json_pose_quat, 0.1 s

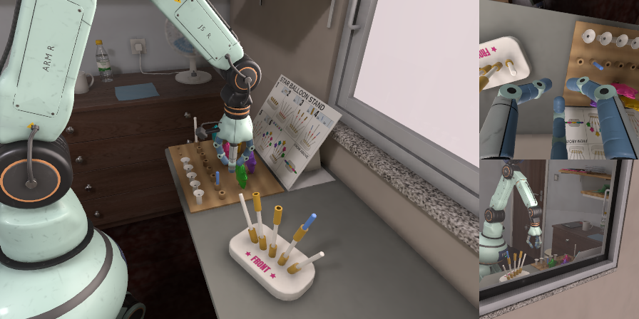R 364 -130 199, 2 8 -100, 80 59 7, 25, tips 0 -21 147, 18 11 147, -18 10 147. Base. Camera -148 -546 652, 66 51 -56, 62 -78 3
{"arm": {"position": [0.364, -0.130, 0.199], "rotation": [0.008, -0.451, -0.892, -0.041], "gripper": 0.025, "thumb": [0.000, -0.021, 0.147], "index": [0.018, 0.011, 0.147], "middle": [-0.018, 0.010, 0.147]}, "base": [0.000, 0.000, 0.000]}

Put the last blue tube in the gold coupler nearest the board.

{"arm": {"position": [0.387, -0.085, 0.178], "rotation": [0.002, -0.474, -0.880, -0.026], "gripper": 0.026}}
